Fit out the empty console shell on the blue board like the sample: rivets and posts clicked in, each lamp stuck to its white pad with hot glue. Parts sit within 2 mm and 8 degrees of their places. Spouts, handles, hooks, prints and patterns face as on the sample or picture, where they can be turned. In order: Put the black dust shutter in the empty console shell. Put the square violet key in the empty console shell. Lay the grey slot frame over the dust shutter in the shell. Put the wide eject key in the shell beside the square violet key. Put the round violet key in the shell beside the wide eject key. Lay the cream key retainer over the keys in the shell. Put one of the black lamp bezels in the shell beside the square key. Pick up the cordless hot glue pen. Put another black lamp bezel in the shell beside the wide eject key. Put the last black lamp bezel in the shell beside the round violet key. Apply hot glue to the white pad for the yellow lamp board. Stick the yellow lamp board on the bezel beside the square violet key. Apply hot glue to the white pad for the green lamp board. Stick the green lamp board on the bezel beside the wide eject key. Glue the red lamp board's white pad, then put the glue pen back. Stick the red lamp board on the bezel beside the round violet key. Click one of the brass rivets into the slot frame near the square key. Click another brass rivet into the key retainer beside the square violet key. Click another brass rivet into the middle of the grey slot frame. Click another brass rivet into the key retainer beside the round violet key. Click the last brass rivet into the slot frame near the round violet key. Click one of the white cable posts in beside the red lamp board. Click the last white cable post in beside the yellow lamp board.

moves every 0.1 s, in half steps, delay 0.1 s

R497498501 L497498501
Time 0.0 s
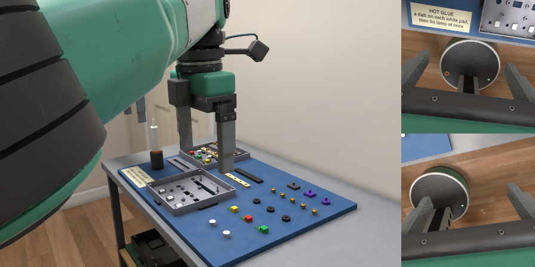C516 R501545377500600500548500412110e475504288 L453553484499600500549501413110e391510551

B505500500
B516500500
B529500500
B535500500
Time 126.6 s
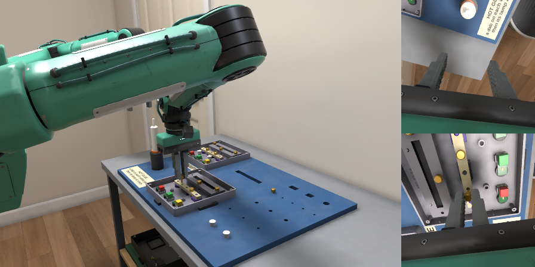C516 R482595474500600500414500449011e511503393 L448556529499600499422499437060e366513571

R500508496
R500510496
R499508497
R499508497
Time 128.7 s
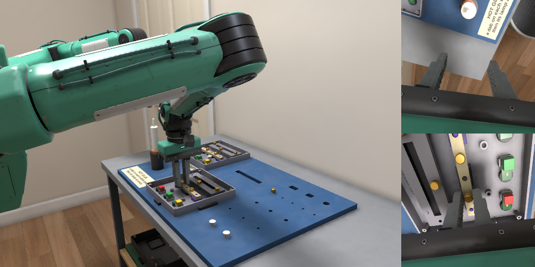C516 R482601474499600501414500449016e511506394 L448557529499600499422499437060e366513571

R499484497
R499476497
R498482499
R498492499499500497500
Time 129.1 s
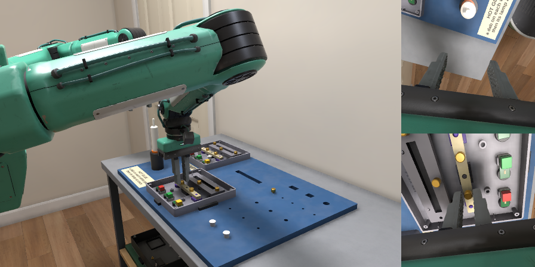C516 R482597474500600501414500449016e511504393 L448556529499600499422499437060e366513571

hold
R499500497500500500500
hold
R499498497500500500484
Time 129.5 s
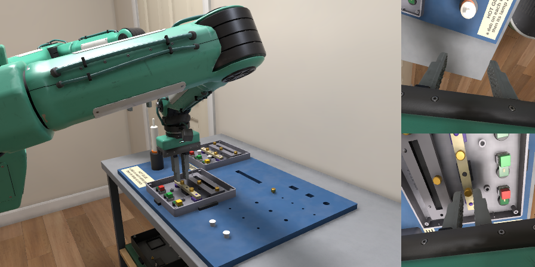C516 R482597474500600500414500449016e511504393 L448557529499600499422499437060e366513571

R499498497
hold
hold
R499502497
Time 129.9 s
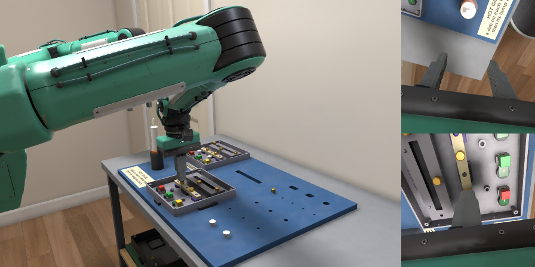C516 R482597474500600500414500449000e511504394 L448556529499600499422499437060e366513571

R499508497
R499514497
R499518497
R499528497
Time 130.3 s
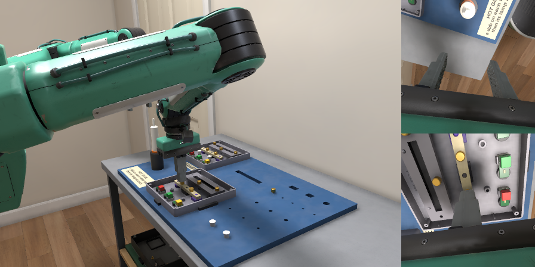C516 R482598474501600500414501449000e511504394 L448556528499600499422499437060e366513571

R499536497
R499538497
hold
hold
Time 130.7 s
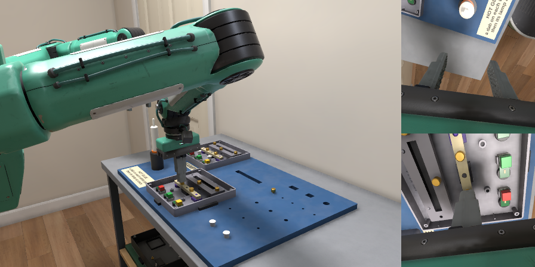C516 R482598474501600501414501449000e511505394 L447556528500600499422499437060e367513571

R499518497
R500500496499500502526
R502486497
R507476495
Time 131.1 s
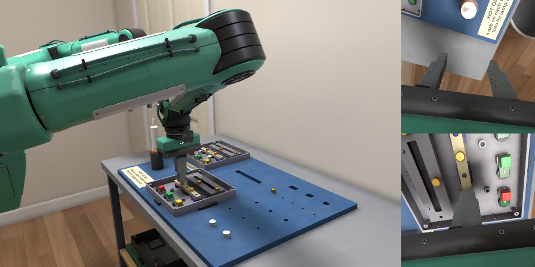C516 R482598474500600499414500449000e511504394 L448557529499600499422499437060e367514571

R531474490e504486481
R561482487e508494470
R585492484e512506463
R601498482e513514461
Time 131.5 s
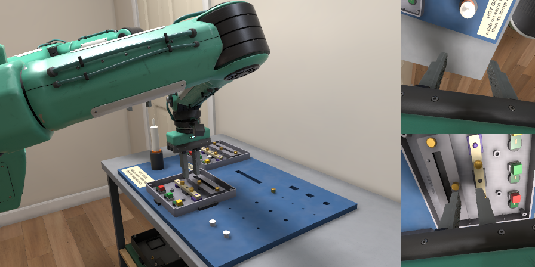C516 R494594472500600500414500449026e513503388 L448556529499600499422499437060e366513571

R606500480e512516463
R604500479e510518471
R604498479e508520477
R603498481e506518485
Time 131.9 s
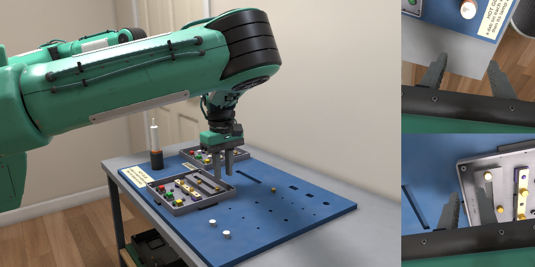C516 R517594469500600500414500449026e515506381 L448556529499600499422499437060e366513571

R605498482
R603502481
R589512482
R571522485
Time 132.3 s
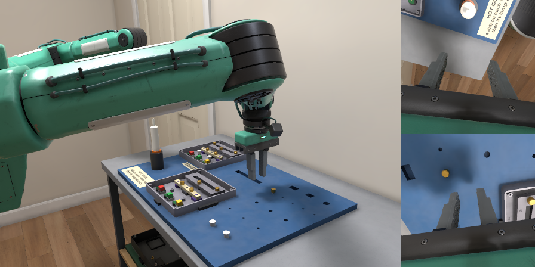C516 R538595465500600500414500449026e516511379 L448556529499600499422499437060e366513571

R540526491
R516524496
R503514499
hold
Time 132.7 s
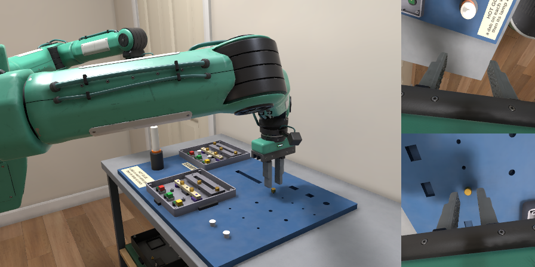C516 R544600464500600500414500449026e516514380 L448556529499600499422499437060e366513571

R498498499502500501500
hold
hold
R499506497
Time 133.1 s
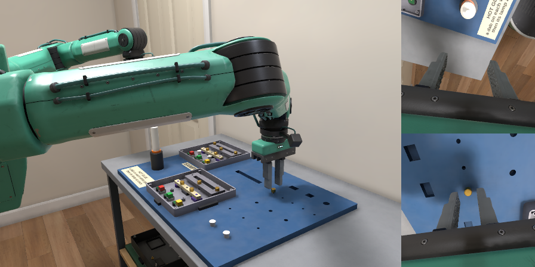C516 R544600464500600500414500449026e516515379 L448556529499600499422499437060e366513571

R499514497
R499518497
R499514497
hold
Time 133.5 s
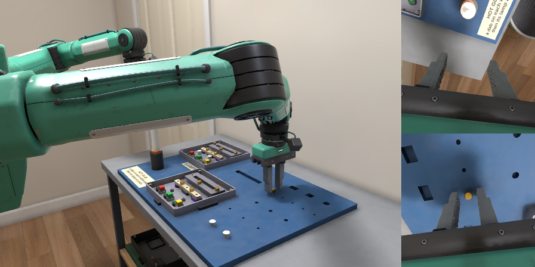C516 R544604464500600500414500449026e516517380 L448556529499600499422499437060e366513571

hold
R499498497500500500474
hold
hold
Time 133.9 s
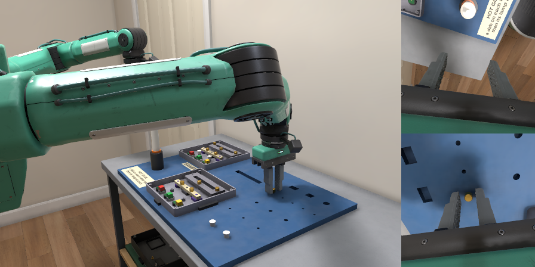C516 R544604464500600500414500449011e516517380 L448556529499600499422499437060e366513571

hold
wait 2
R498482499
R493464500
R476450509
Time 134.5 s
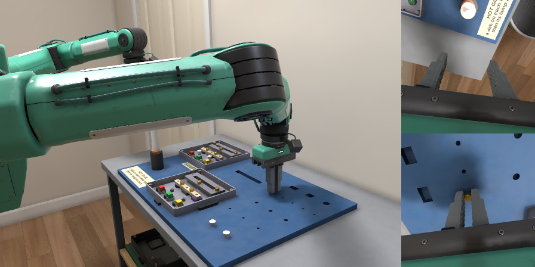C516 R544602464500600500414500449011e516515379 L448557529499600499422499437060e366513571

R455452518
R430468529e493474524
R414486538e490476533
R406496543e489486542
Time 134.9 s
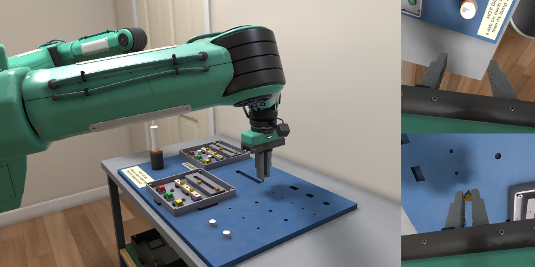C516 R533594469500600500414500449011e515509383 L448556528499600499422499437060e366513571

R406498543500500500500e489494542
R404498542
R404498542
R404498542
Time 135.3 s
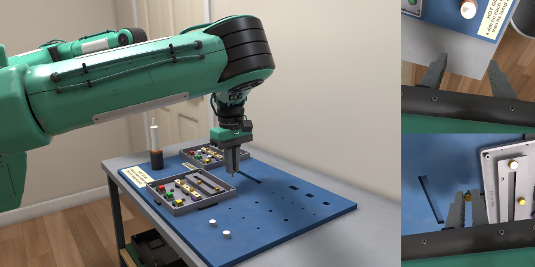C516 R513594479500600500414500449011e512507391 L448556529499600499422499437060e366513571

R407498541
R419500537
R433502528
R452506519
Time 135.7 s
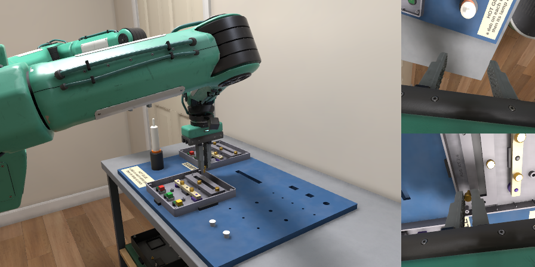C516 R494594488500600500414500449011e509506401 L448557529499600499422499437060e366513571

R471506511
R486504504
hold
hold
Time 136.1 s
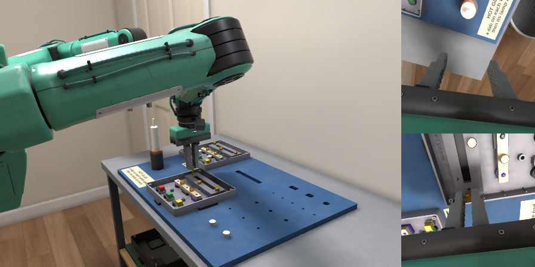C516 R489595490500600500414500449011e508507404 L448557529499600499422499437060e366513571

R499498497
hold
R499502497
R500506496
R500510496
R499510497
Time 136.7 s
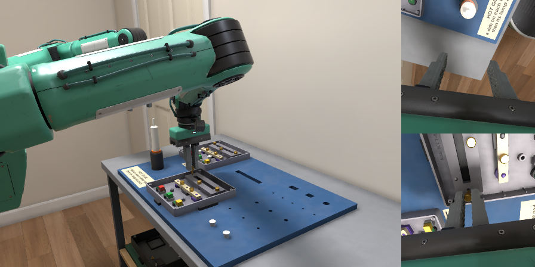C516 R489596490500600500414500449011e508508404 L448557529499600499422499437060e366513571

R499508497
R499508497
R499508497
R499510497
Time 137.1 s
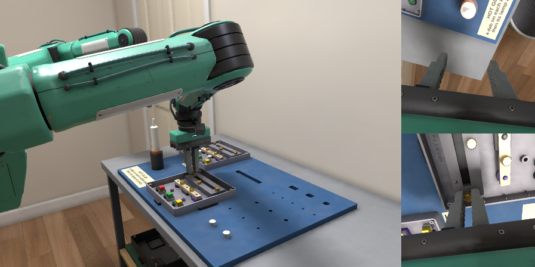C516 R489599490500600500414500449011e508509404 L448557529499600499422499437060e366513571

R499512497
R499514497
R499514497
R499516497
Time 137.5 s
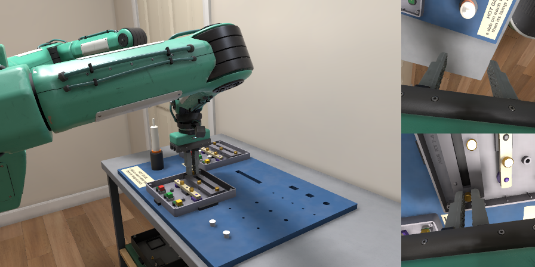C516 R489600490500600500414500449011e508509404 L448556528499600499422499437060e366513571

R499518497
Re498508508
hold
hold
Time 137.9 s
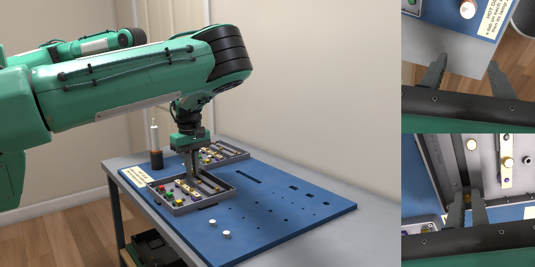C516 R489600490500600500414500449011e508509405 L448556528499600499422499437060e367513571

R499506497
R499500497502500501510
R499500497502500501505
hold
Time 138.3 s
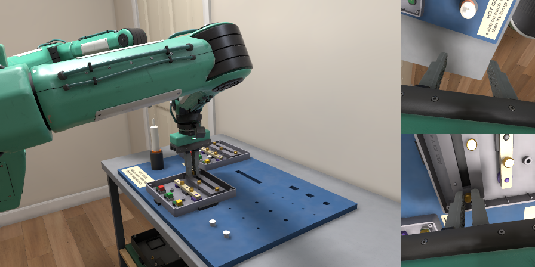C516 R489600490499600501414500449021e508509404 L448557529499600499422499437060e366513571

hold
R499496497
R499486497
R499476497
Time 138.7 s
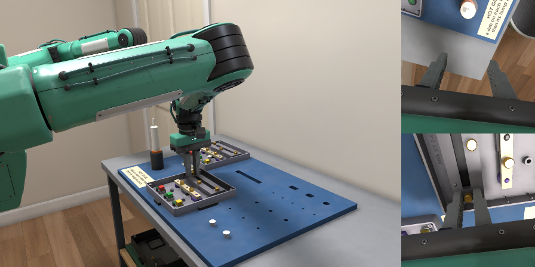C516 R489600490499600501414500449016e508509404 L448556529499600499422499437060e366513571

R498480499
R498490499498500499500
R498498499
hold
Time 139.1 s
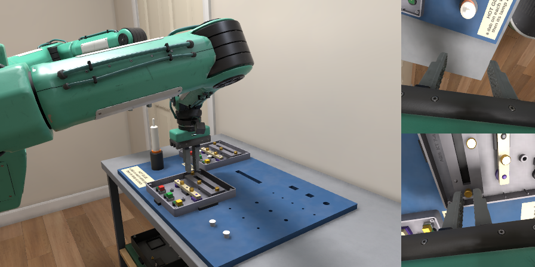C516 R489597490500600500414500449016e508507405 L448556529499600499422499437060e366513571

hold
R499498497500500500484
hold
hold
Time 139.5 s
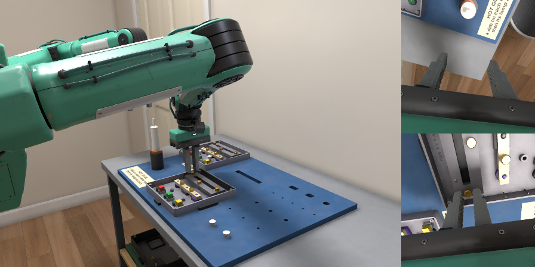C516 R489597490500600500414500449000e508507405 L448556529499600499422499437060e366513571

hold
R499502497
R499508497
R499514497
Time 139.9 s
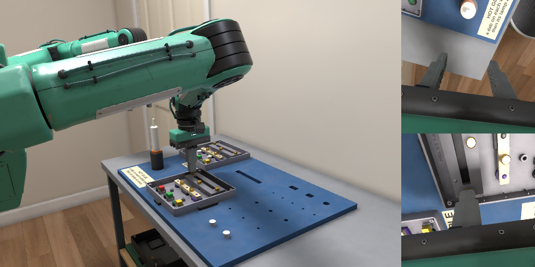C516 R489598490500600500414500449000e508508405 L448556529499600499422499437060e366513571

R499518497
R499528497
R500536496500500500500
R500538496
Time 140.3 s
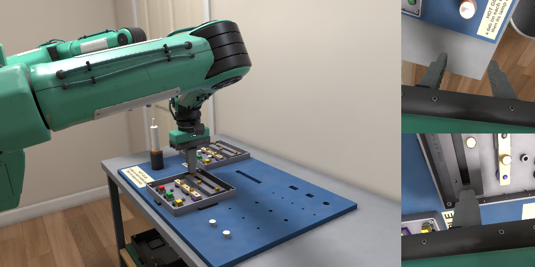C516 R489598490501600500414501449000e508508405 L447556528500600499422499437060e367513571

hold
hold
R500518496
R500500496499500502529
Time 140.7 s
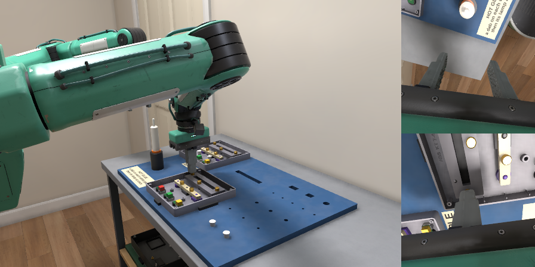C516 R489598490500600500414500449000e508508405 L448557528499600499422499437060e367513571

R500486493500498500500
R499476486500494500500
R504472461502482501500
R509482432502468501500e521482440
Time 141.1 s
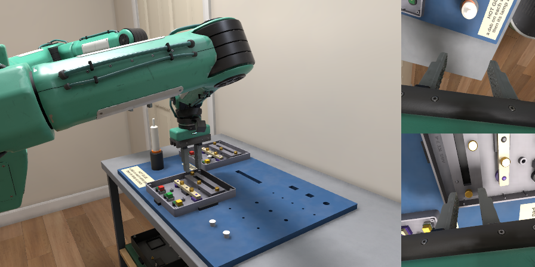C516 R489595487500600500417500444029e509506401 L448556529499600499422499437060e366513571

R518492409500458500500
R522496397500452500500
R522500393500450500500
R522500390500450500500
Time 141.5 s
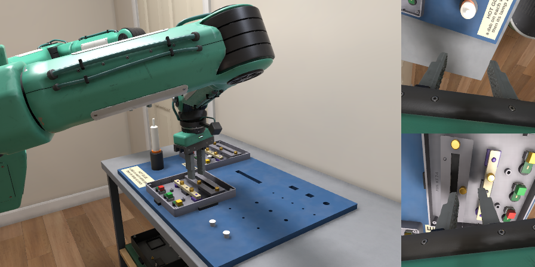C516 R494594466500600501441500419029e514504381 L448556529499600499422499437060e366513571

R522498390498450499500e512496399
R522498390497450501500e506496397
R521500392499450502500e500500396
R520504394499450502500
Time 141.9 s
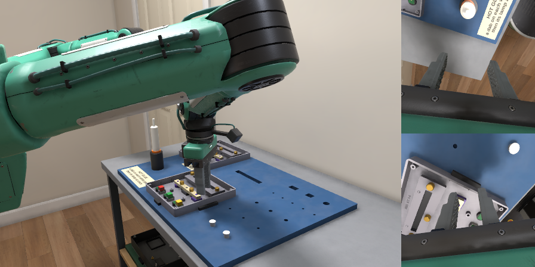C516 R499594443500600500474500403029e516503358 L448557529499600499422499437060e366513571

R518512409500454500500
R514524427498462499500
R507530456498478499500
R502526480
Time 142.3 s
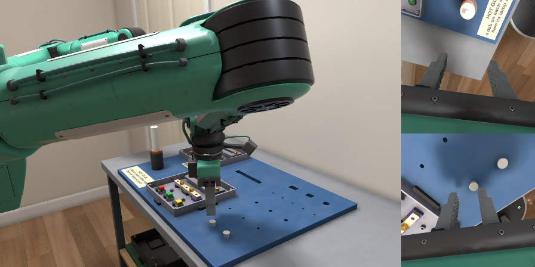C516 R502598428500600500501500400029e514506343 L448556528499600499422499437060e366513571

R500516496
hold
hold
hold
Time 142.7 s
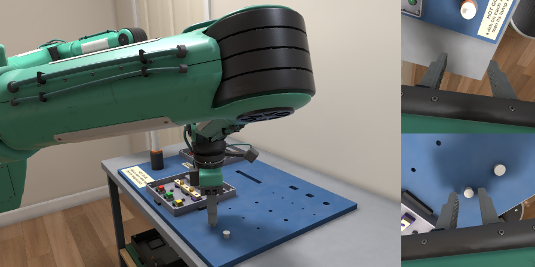C516 R502600427500600500501500400029e515507343 L448556528499600499422499437060e366513571

R499508497
R498516496
R498520496
R498516499
hold
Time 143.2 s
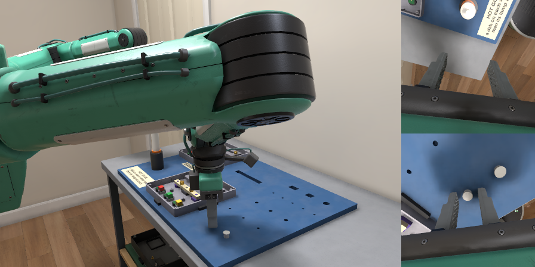C516 R502604427500600500501500400029e515509343 L448556528499600499422499437060e366513571

hold
hold
R498498499500500500471
hold
hold
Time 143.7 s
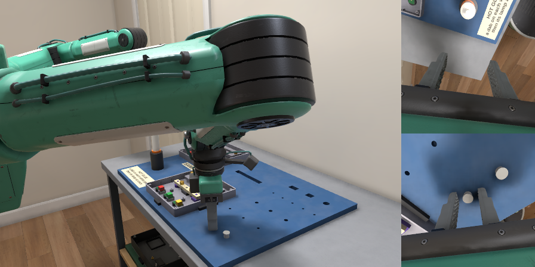C516 R502605427500600500501500400019e515509343 L448556528499600499422499437060e366513571

hold
hold
hold
R498484499e499488502
R496468502e497480501
